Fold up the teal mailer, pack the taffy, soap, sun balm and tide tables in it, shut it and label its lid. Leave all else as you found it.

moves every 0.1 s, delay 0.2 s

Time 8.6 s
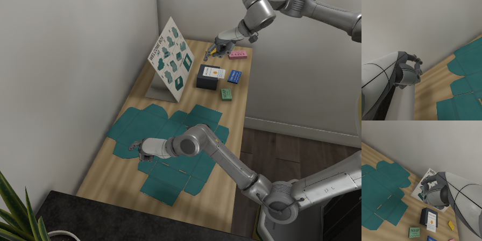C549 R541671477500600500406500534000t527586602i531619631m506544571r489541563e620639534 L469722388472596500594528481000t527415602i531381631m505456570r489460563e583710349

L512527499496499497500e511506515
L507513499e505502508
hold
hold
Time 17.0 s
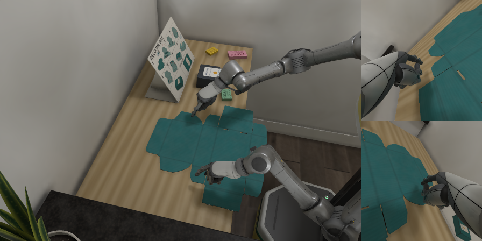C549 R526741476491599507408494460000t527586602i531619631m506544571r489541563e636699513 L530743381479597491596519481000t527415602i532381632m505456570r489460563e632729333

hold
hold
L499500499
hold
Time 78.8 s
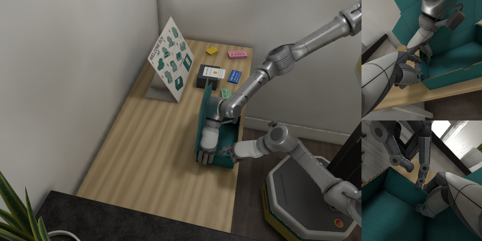C549 R523749414491599488474486405005t516535634i525556635m506558634r488562630e598680495 L551739409491599513600509500000t527415602i530379631m505456569r489460563e620675326

Rt495513496
Rt495513496
Rt495513496 Li499511503
Rt495514495 Li498512504
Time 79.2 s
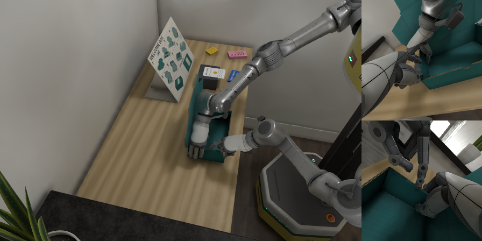C549 R518749417491599488474486405006t516535634i525556635m506557635r488562630e596680498 L547740412491599513600509500000t527415602i533377630m505456569r489460563e617675328

Rt495514495
Rt495514495 Li498512504
Rt495514496 Li498512504
Rt495514496 Li498513504
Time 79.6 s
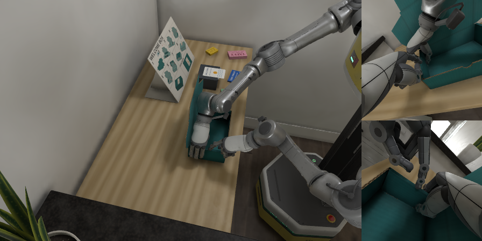C549 R519749417491599488474486405005t516535634i525555635m506557635r488562630e596680497 L547739412491599513600509499000t527415602i532379630m505456569r489460563e617675328

Rt495514496
Rt495512497i499496499 Li497514505
Rt498505498i500498499m500499499 L503502500
Rt500500499i500500499m500501500 L502494500i497514505
Rt500499500i500501500r500501500 L503488500i498514504
R502498501m500501500r500502500 L506485500
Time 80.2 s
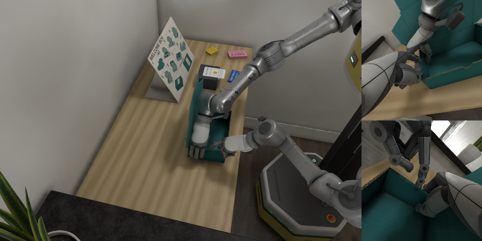C549 R519749417491599488474486405007t516534634i525556635m506558635r488562630e596680497 L547738412493599513600507499000t527415602i531384632m505456569r489460563e616673327

R505488500t500499500i500502500m500501500 L523493496i499500500
R508475500t500498500i500502500m500503500r500503500 L544506490i501491497e522500484
R513461501500505499500t499495499i500507500m500507500r500506500 L556514487499500500500i502489497e531504481
R517453502501512498500t499492500i500514500m500513500r500510501 L558515486
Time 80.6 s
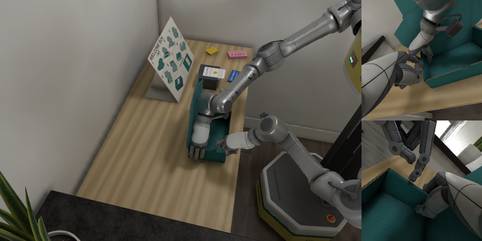C549 R520745416491599488474486404011t516532634i525558635m507560635r488564630e595681502 L556736409495599512600505499000t527415602i529390634m505456569r489460563e620671323

R523460510503522496500t498490500i500516500m500514500r500512501 L558516487498501500500
R529471520504532494500t498490500i500516500m500514500r500513501 L558516487497502500500i500499500e535507486
R532481528504537493500t498489500i500513500m500512500r500512500e520530518 L558515488497501501500e534506488
R533488532504538493500t498489500i500512500m500512500r500512500 L559513490497501501500e535506490
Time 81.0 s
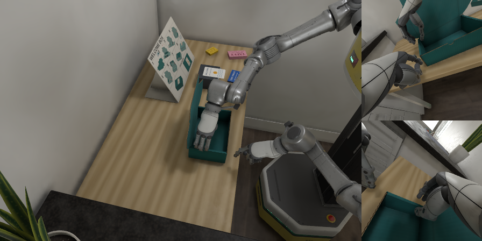C549 R529728421494600495445492417037t514522634i525575635m507575635r488577631e597686516 L581743403494599509600506498000t527415602i531382631m505456569r489460563e637675316

R524494524503527495500t498489500i500511500m500511500r500511500 L560511492497501501500e536506492
R511499511502512498500t498489500i500511500m500511500r500511500 L560509494497501500500e536507494
R503501503t498489500i500511500m500511500r501511500 L560508495497501500500e536507495
R501501501501501499500t498489500i500511501m500511501r501511500 L559508495496501501500e537507495
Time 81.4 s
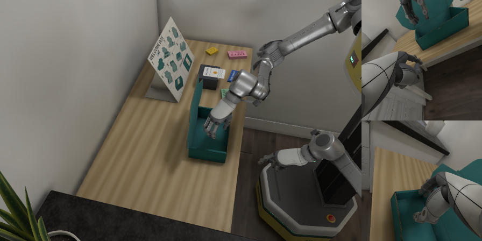C549 R539724430499600499417499444065t512509634i525589635m507589635r488592631e604694519 L607747399493600505600508496000t527415602i531381631m505456569r489460563e653677312

Rt498489499i500511500m500511500r500511500 L560507496497502501500e537504497
Rt499493500i500508500m500508500 L561506496497502501500e537502498
Rt500497500r500503500 L561506496e537500499
Rt500501500 L559507496e535497499
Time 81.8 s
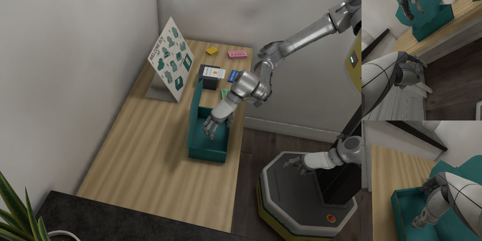C549 R539725430500600500416500445089t510497634i525602636m507601635r489604632e604695519 L629750396491600501599509494000t527415602i531381631m505456569r489460563e670680310

L540505497499500499500e522498500
Rt500502500 L516502500
hold
Rt500501500 L500500501
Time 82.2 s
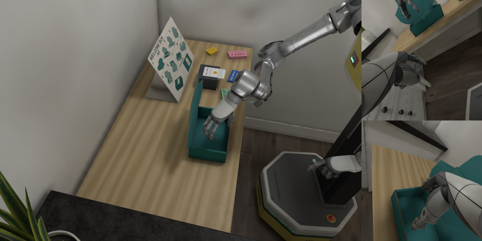C549 R539725430500600500416500445092t510496634i525605635m507604635r489605631e604694519 L649752395490600500599509494000t527415602i531381631m505456569r489460563e680679310

hold
hold
R502498501
R503498501 L501500500
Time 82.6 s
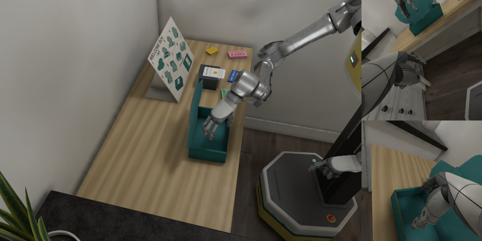C549 R539725430500600500416500445091t510497634i525605635m507604635r489605631e604694519 L649752395491600499599509494000t527415602i531381631m505456569r489460563e680679310

hold
L501500501
hold
hold
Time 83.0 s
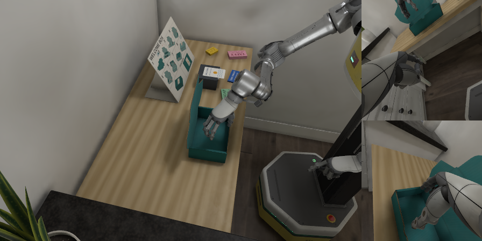C549 R540725430500600500416500445091t510497634i525605635m507604635r489605631e604695519 L649753395491600499599509494000t527415602i531381631m505456569r489460563e680679310

B500501503
B502507515
B505515532
B507522548
B508526557
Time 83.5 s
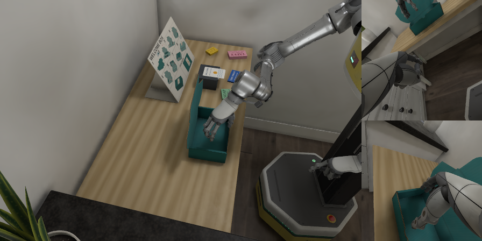C549 R540724421500600499419500441091t510497634i525605635m507604635r489605631e600695511 L651752390491600499600509498000t527415602i531381631m505456569r489460563e686679306

B508527558
B507524552
B505518540
B503509521
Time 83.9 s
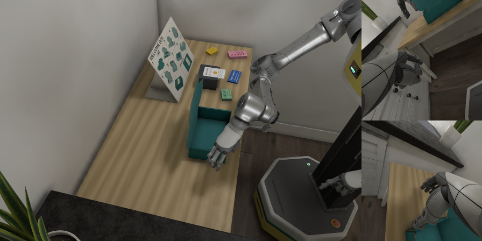C549 R543725386500600500429500430091t510497634i525605635m507604635r489605631e588695483 L657753373492600498599509513000t527415602i531381631m505456569r489460563e707679296

hold
hold
hold
hold
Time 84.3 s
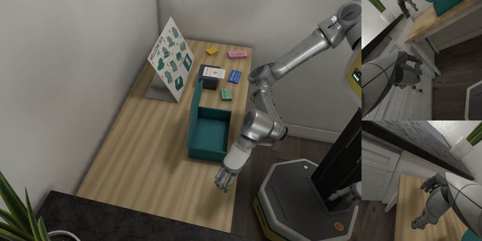C549 R546724376500600500433500426091t510497634i525605635m507604635r489605631e586695478 L661752369492600497598509519000t527415602i531381631m505456569r489460563e712680294

hold
hold
hold
hold
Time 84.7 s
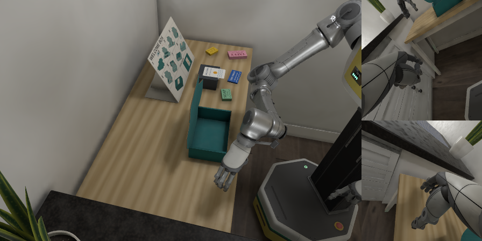C549 R546725375500600500433500426091t510497634i525605635m507604635r489605631e586695477 L661753368492600497598509519000t527415602i531381631m505456569r489460563e712679294

hold
R502499505500501500500
R505499527500508500500
R508500552500514500500
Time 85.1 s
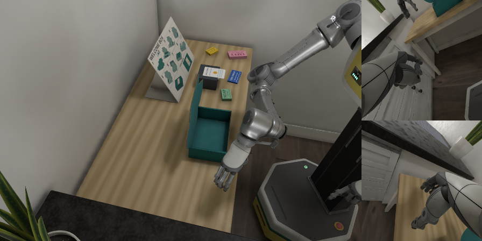C549 R546724376500600500433500426091t510497634i525605635m507604635r489605631e586695478 L661753368492600497598509519000t527415602i531381631m505456569r489460563e712679294

R510500564500517500500
R511500566500518500500
R511500564501518500500e520516542
R511501564501518499500e520512541
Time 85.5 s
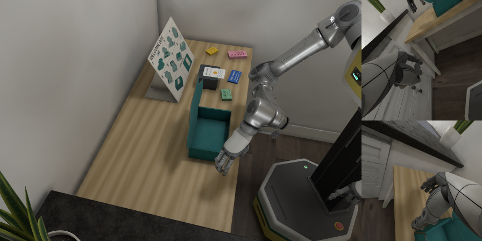C549 R550725401500600499417499444091t510497634i525605635m507604635r489605631e594704496 L661752369492600497598509519000t527415602i531381631m505456569r489460563e712679294

R511501564501519499500e523511540
R510500565501519500500e525510539
R511500565501518500500e526508538
R511501565501518499500e528506538
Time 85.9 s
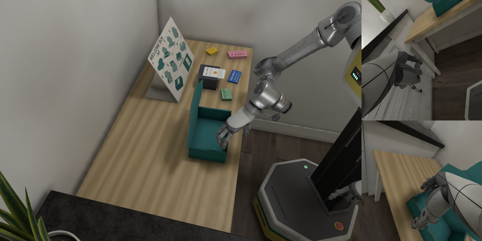C549 R554725424500600499406499466091t510497634i525605635m507604635r489605631e604709514 L661753368492600497598509519000t527415602i531381631m505456569r489460563e712679294

R511501564501518499500e529503537
R510500564501518500500
R510500565501518500500
R511500565501518499500
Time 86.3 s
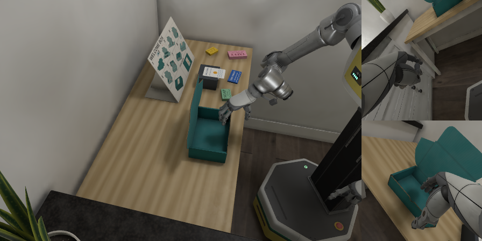C549 R559725456500600499400500496091t510497634i525605635m507604635r489605631e618711531 L661753368492600497598509519000t527415602i531381631m505456569r489460563e711679294

R511501564501518499500e533494534
R511501564501519500500e533491534
R511500565501519500500
R511500565501518500500
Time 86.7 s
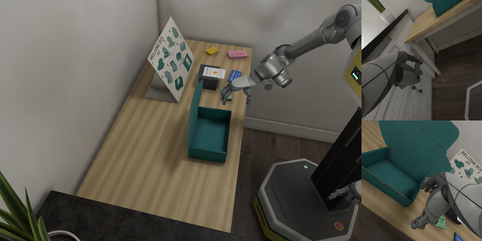C549 R563726480500600499402501519091t510497634i525605635m507604635r489605631e633709546 L661753368492600497598509519000t527415602i531381631m505456569r489460563e711679294

R510500564501518500500
R510500564501518500500e535486524
R511501564502519500500e534485522
R511501564502519500500e534486518
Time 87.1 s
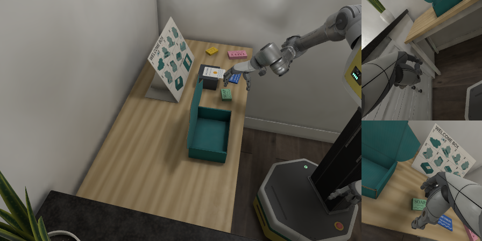C549 R567726511500600498412501548091t510497634i525605635m507604635r489605631e650704558 L661753368492600497598509519000t527415602i531381631m505456569r489460563e711679294

R511500564501518500500e533487515
R511500564501518500500e530488513
R511500565501519500500e527489510
R510500565501519500500e523490507
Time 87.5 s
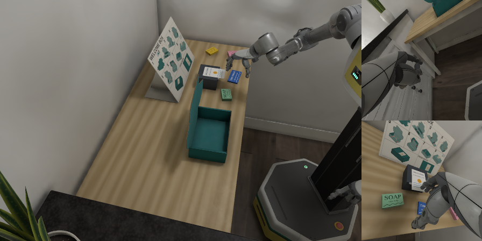C549 R572726538500600499428501570091t510497634i525605635m507604635r489605631e664698564 L661753369492600497598509519000t527415602i531381631m505456569r489460563e711679294

R510500564501518500500e520491506
R511500564501518500500e516492505
R511500564502519500500e512494504
R511501564502519500500e508494504
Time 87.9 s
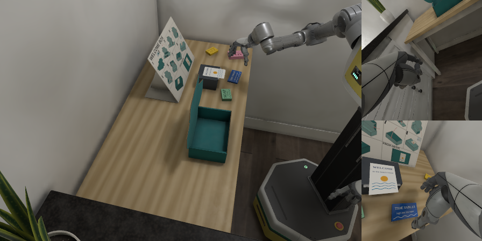C549 R576726563500600499447501585091t510497634i525605635m507604635r489605631e673694567 L661753369492600497598509519000t527415602i531381631m505456569r489460563e711679294

R511503563501518500500e504495503
R510507562501518500500e500497502
R509521556501518500500e496503498
R508532545501517500500e494508495
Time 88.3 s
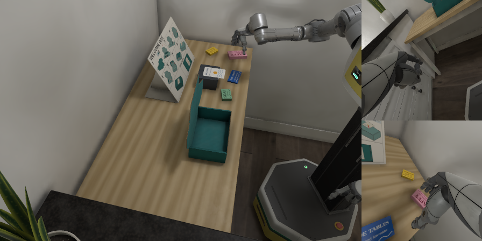C549 R580728590500600499472501596091t510497634i525605635m507604635r489605631e675692569 L661752369492600497598509519000t527415602i531381631m505456569r489460563e711679294

R505524526502511501500
hold
hold
hold
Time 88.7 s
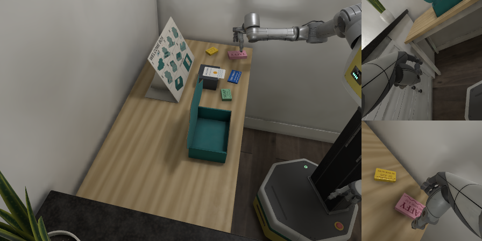C549 R583737606500600499491501600091t510497634i525605635m507604635r489605631e673694567 L661752369492600497598509519000t527415602i531381631m505456569r489460563e711679294

R501500500500500500500
R501500500
R502506500500502500500t501504500i500496500m500496500r500497500
R505518499500506499500t501507500i500493500m500493500r500494500
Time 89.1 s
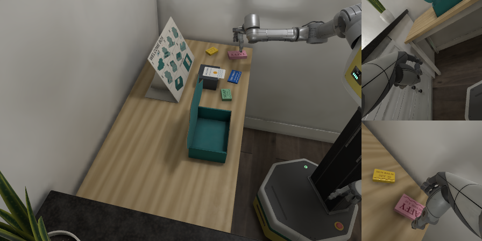C549 R583737606500600500491500600091t510497634i525605635m507604635r489605631e673694567 L661753369492600497598509519000t527415602i531381631m505456569r489460563e711679294

R506528498500507499500t502510500i500490500m500490500r500491500
R503532498t502510500i500490500m500489500r500489500
R501527499t502511500i500489500m500489500r500489500
R501518500t502511500i500489500m500489500r500489500
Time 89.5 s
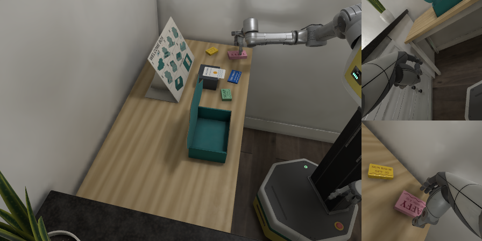C549 R585748605501600500498500600071t512507634i525594635m507594635r489596631e672699563 L661752369492600497598509519000t527415602i531381631m505456569r489460563e711679294

R501508500t500501500i500499500m500499500
Rt500504500i499499500m500500499r500495500
Rt500510500i499497500m500499500r500499500
Rt501514499i499493500m500497500r500498500
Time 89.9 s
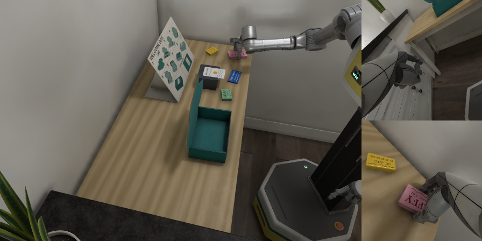C549 R585753606501600500498500600059t512513634i525588635m507588635r489587632e672701561 L661752369492600497598509519000t527415602i531381631m505456569r489460563e711679294

Rt500512499
Rt501514498i500491499m500493499
Rt501514498r500497499
Rt501514498
Rt501514498
Rt501515498
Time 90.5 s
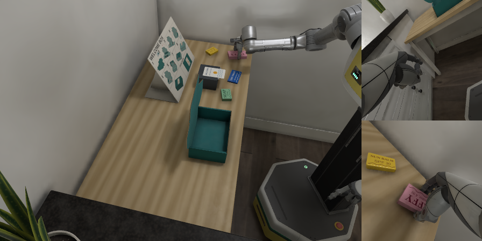C549 R585753606501600500498500600053t513516634i525585635m507586635r489587631e672701561 L661752369492600497598509519000t527415602i531381631m505456569r489460563e711679294

R500485499t501515498e502493506
R500459499t501515498e502486513
R498442493500498500500t501515498e501483515
R494441480500494500500t501515498e499485513
R488454464500488500500t501515498e496490508
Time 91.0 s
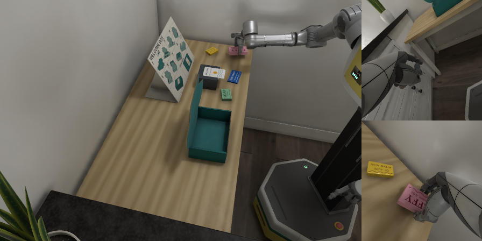C549 R584736603500600500496500600053t513516634i525585635m507586635r489587631e673696565 L661752369492600497598509519000t527415602i531381631m505456569r489460563e711679294

R483475449500484500500t501515498e494498502
R480490440500481500500t501515498e491503499
R479497437499480499500t501515498e488506497
R479499436499480500500t501515498e484506496
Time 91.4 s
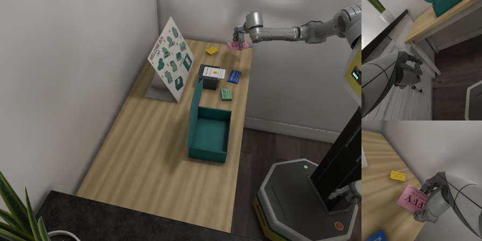C549 R576727581500600501472499596053t513516634i525585635m507586635r489587631e670695567 L661753369492600497598509519000t527415602i531381631m505456569r489460563e711679294

R479499435499480500500t501515498e481507495
R480499436499480500500t501515498e477507494
R479499436499481500500t501515498r500498500e474508492
R479499436499480500500t500515498e471508490
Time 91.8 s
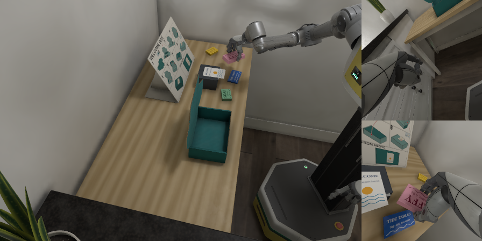C549 R568727557500600501448499585053t513516634i525585635m507586635r489587631e662698565 L661752369492600497598509519000t527415602i531381631m505456569r489460563e711679294

R479499436498480500500t500515498e468508489
R480499436498480500500t500515498e466509487
R480498436499480500500t500515498e464509484
R479498436499480500500t500515498e463508481
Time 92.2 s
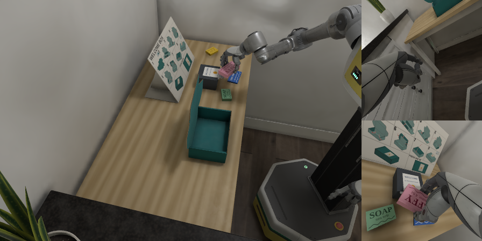C549 R559727530501600501426500567053t513516634i525585635m507586635r489587631e648701560 L661753369492600497598509519000t527415602i531381631m505456569r489460563e711679294

R479499436499480500500t500515498e463507478
R480499436499480501500t500515498e463506477
R481499436498480501500t500515498e463505474
R481498436498482500500t500515498e463505470
